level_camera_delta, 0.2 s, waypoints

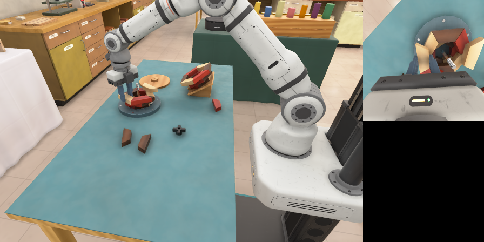R -223 441 768, 0 100 0, 65 0 76, 27. Base. Camera 513, 0 59 81, 100 0 0

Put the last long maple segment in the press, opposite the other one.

R500501500500500500515 B500500500
